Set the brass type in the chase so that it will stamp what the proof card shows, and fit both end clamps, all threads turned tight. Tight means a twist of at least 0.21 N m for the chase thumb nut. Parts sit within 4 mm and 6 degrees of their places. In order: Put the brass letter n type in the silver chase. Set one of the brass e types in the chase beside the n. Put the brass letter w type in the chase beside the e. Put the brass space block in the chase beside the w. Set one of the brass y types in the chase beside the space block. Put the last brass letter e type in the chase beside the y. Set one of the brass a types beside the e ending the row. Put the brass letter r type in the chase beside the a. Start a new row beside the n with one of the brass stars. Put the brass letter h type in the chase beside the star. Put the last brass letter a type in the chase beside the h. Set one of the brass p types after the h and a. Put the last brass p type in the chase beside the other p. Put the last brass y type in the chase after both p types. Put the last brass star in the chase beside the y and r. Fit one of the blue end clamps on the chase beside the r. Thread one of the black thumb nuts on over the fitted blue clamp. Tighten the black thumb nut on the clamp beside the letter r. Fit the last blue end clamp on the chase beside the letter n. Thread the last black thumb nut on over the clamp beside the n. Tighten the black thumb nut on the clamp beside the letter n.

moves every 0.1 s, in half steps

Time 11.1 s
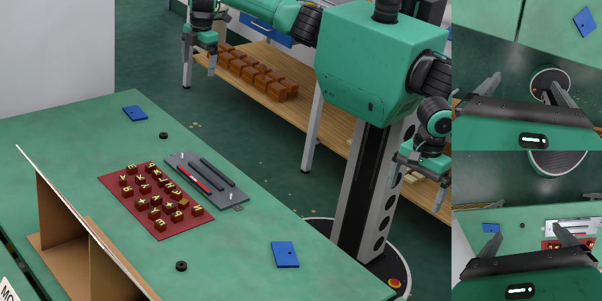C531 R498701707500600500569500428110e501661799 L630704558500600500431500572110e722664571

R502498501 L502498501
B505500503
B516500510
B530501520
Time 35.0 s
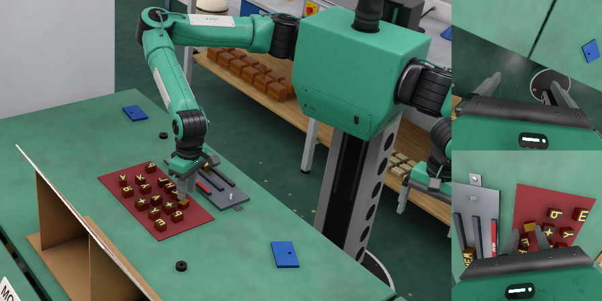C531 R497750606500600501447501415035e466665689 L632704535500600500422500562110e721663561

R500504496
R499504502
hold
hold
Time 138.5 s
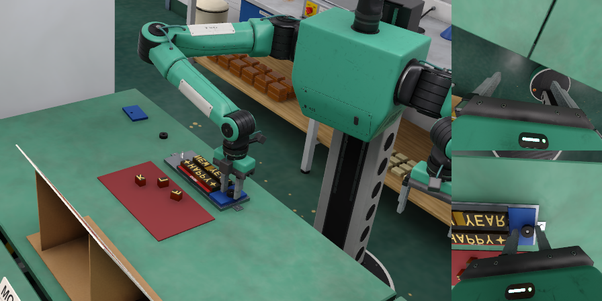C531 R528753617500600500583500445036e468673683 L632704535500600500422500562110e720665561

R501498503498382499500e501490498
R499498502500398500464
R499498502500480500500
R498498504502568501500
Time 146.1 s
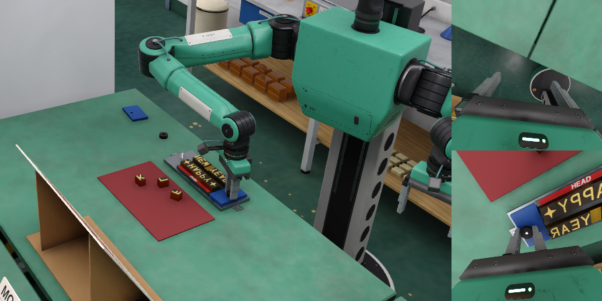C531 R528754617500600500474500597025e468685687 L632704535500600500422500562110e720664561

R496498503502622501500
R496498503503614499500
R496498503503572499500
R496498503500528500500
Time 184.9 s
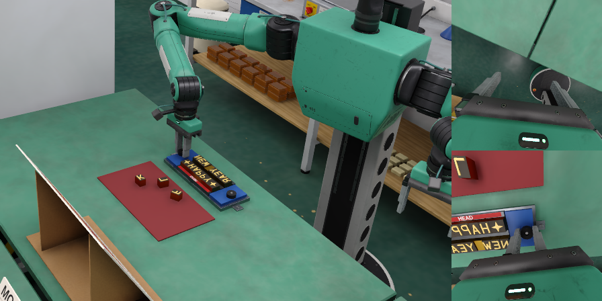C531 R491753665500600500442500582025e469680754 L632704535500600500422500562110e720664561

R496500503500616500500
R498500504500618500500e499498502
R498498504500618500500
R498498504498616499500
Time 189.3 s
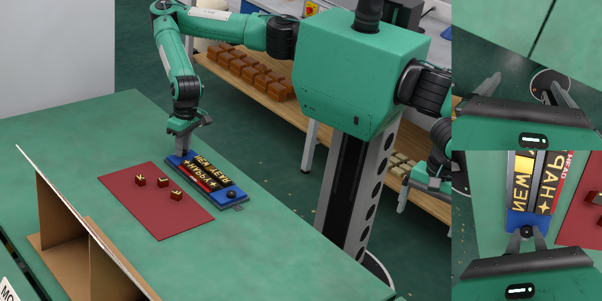C531 R491753665500600500437500422027e469679754 L632704535500600500422500562110e720664561

R499500502500620500500
R499500502500618500500
R497500501500620500500e498498495
R497500501501620498500
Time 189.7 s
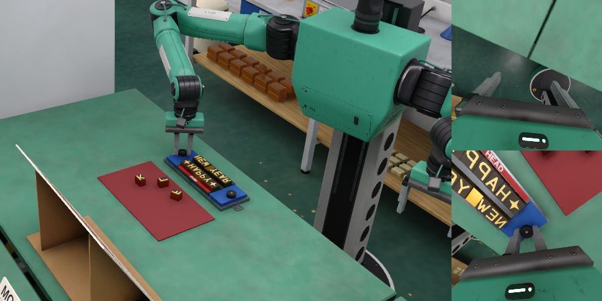C531 R492753665500600500400500501027e469679754 L632704535500600500422500562110e720664561

R497500501500620500500
R497500501500620500500
R497500501500620500500
R497500501500618500500
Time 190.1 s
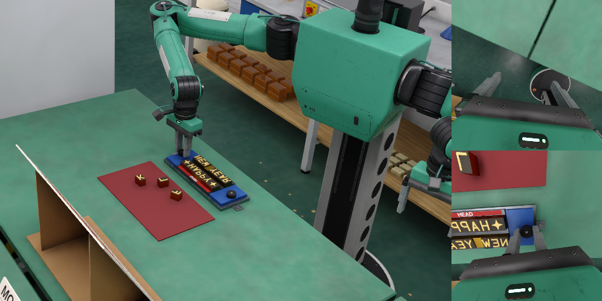C531 R492753665500600500439500579027e469680754 L632704535500600500422500562110e720664561

R497500501499618502500e499498497
R497500501502620501500
R497500501502622501500
R497500501500620500500
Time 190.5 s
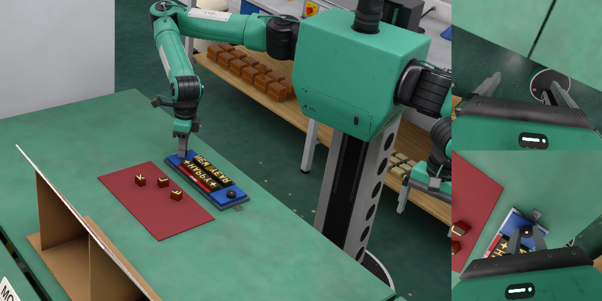C531 R492753665500600500524500597027e469681754 L632704535500600500422500562110e720664561

R496500503500620500500
R496500503502612501500e498500499
R496500503502570501500
R496500503502524501500
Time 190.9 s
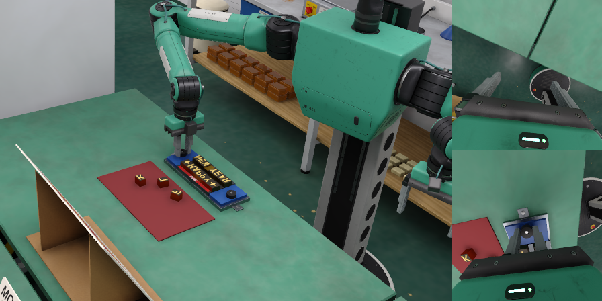C531 R492753665500600500583500556027e469681754 L632704535500600500422500562110e720664561

hold
hold
R496498503500450500510
R496498503500400500500
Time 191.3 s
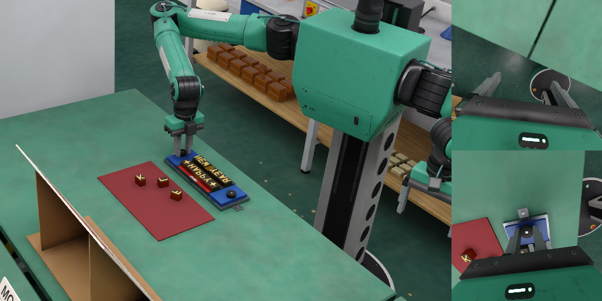C531 R491753665500600500576500565032e469681754 L632704535500600500422500562110e720664561

R499500502500380500500
R502500501499378502500e497494496
R502498501499380502500
R502498501500382500500
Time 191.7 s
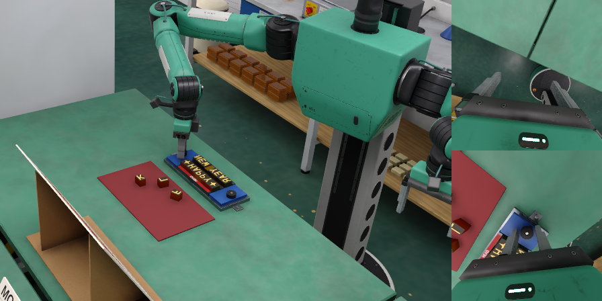C531 R491753665500600500496500600037e469680754 L632704535500600500422500562110e720664561

R501500503500382500500
R499498502499380502500
R501498503499380502500e498492495
R502498501500380500500
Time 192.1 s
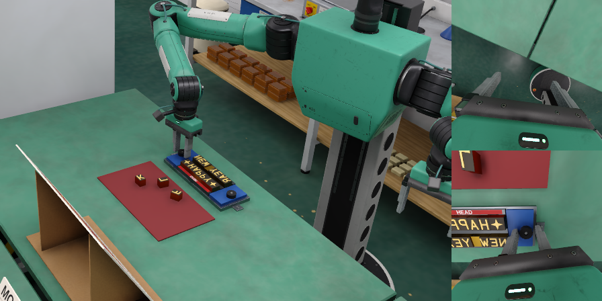C531 R491753665499600500419499559037e469680754 L632704535500600500422500562110e720664561

R500498500500380500500
R501500503500380500500
R501498503500380500500
R502498501500382500500e497494496
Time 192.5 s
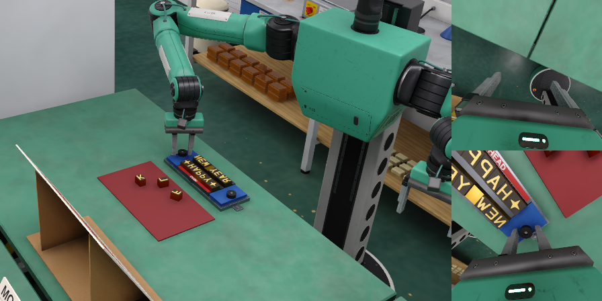C531 R491753665500600500404500474037e469680754 L632704535500600500422500562110e720664561

R502498501500382500500
R500498500500380500500
R501500503500380500500
R501500503500382500500e498494499
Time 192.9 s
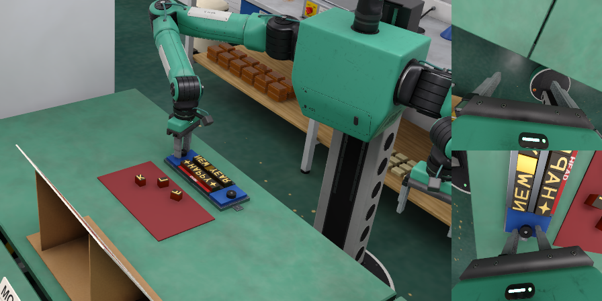C531 R491753665500600500460500408037e469679753 L632704535500600500422500562110e720664561

R501498503500380500500
R500498500500380500500
R502500501500380500500
R502498501500380500500
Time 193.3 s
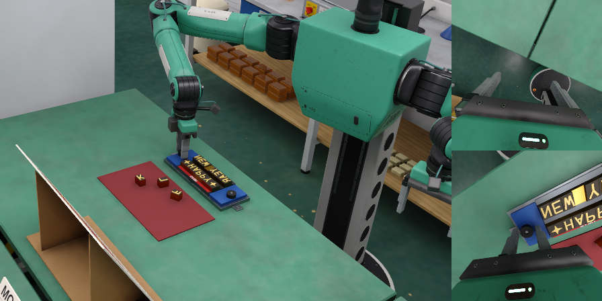C531 R491753665500600500547500411037e469679753 L632704535500600500422500562110e720664561

R501498503500380500500e498492495
R501498503500396500463
R500498500500480500500
R500500500500570500500
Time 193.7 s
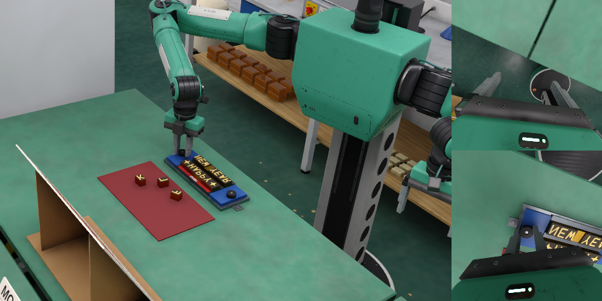C531 R491753665500600500588500453027e468678753 L632704535500600500422500562110e720664561

R499500502500614500500
R499500502500622500500
R499500502500620500500e498496499
R499500502500620500500
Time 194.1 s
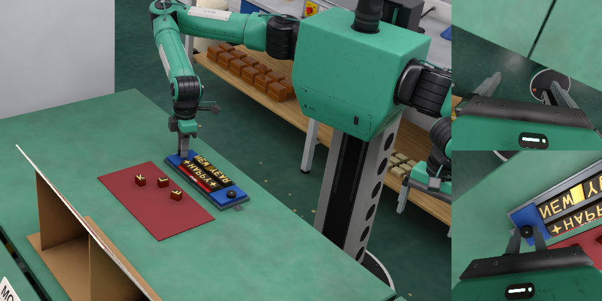C531 R491753665500600500522500402027e469678753 L632704535500600500422500562110e720664561

R499500502500620500500
R499500502500622500500
R499500502500622500500
R499500502500620500500
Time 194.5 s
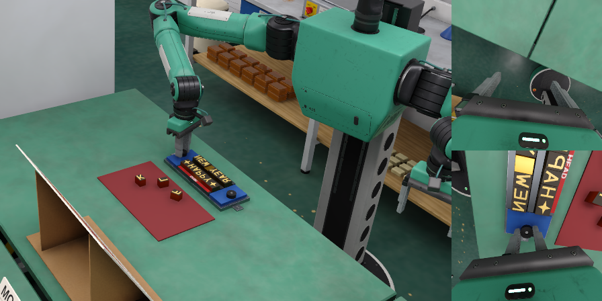C531 R491753665500600500437500422027e469679754 L632704535500600500422500562110e720664561

R497500501500620500500e499498493
R497500501500620500500
R497500501500622500500
R497500501500620500500
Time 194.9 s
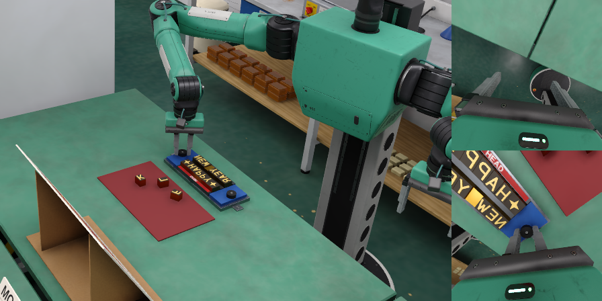C531 R492753665500600500400500501027e469679754 L632704535500600500422500562110e720664561

R497500501500620500500
R497500501500620500500
R497500501500620500500e498498499
R497500501500620500500
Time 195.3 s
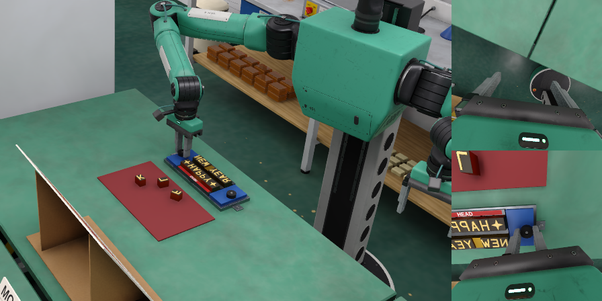C531 R492753665500600500438500578027e469680754 L632704535500600500422500562110e720664561

R497500501500620500500
R497500501500620500500
R497500501500620500500
R497500501500622500500e499500497
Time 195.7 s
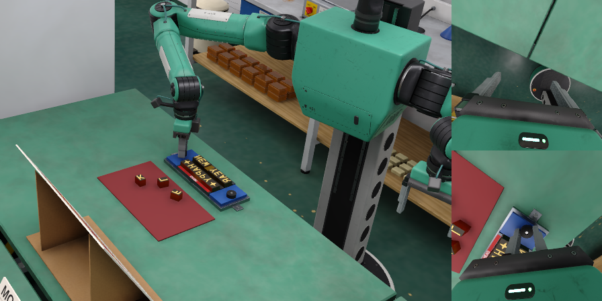C531 R492753665500600500522500597027e469681754 L632704535500600500422500562110e720664561

R497500501500622500500
R497500501500612500500
R496500503500570500500
R496500503502526501500
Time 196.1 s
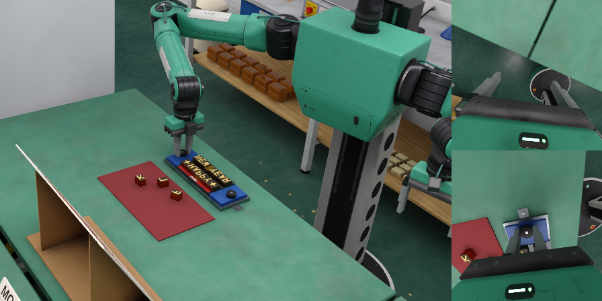C531 R492754665500600500583500556027e469682754 L632704535500600500422500562110e720664561

hold
hold
R497500501500450500510
R497500501500400500500e497494496
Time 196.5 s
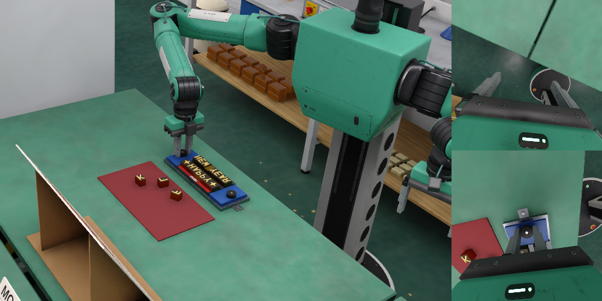C531 R492754665500600500582500558026e469682754 L632704535500600500422500562110e720664561

R497500501499380502500
R499498502499380502500
R503498504500380500500
R502498501500380500500
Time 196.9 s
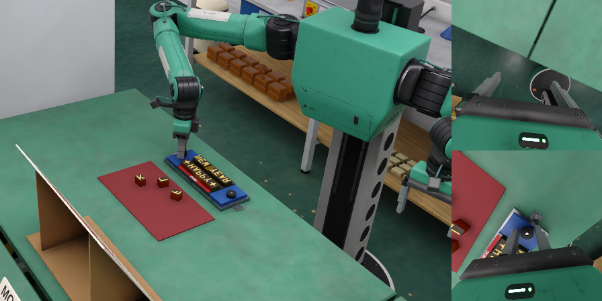C531 R491754665500600500496500600036e469681754 L632704535500600500422500562110e720664561

R502498501500380500500e496492498
R501498503500380500500
R499498502500380500500
R501500503500382500500
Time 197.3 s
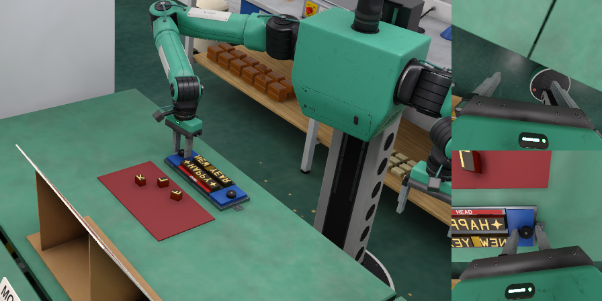C531 R491754665500600501419500559036e469680753 L632704535500600500422500562110e720664561

R502500501498382499500
R502498501498380499500e498492499
R499498502499380502500
R499498502499380502500
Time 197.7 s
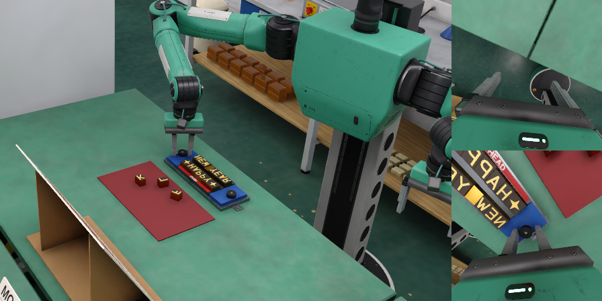C531 R491754665500600500401500485036e469679753 L632704535500600500422500562110e720664561

R502500501500380500500
R502498501500382500500
R502498501500380500500e497494496
R501498503500380500500
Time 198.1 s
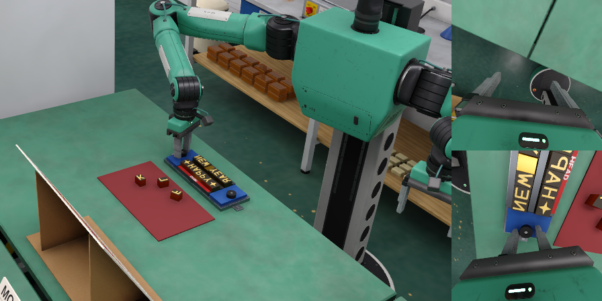C531 R491754665500600500460500408036e469679753 L632704535500600500422500562110e720664561

R501498503500380500500
R501500503500380500500
R502500501500382500500e497494496
R500498500500382500500
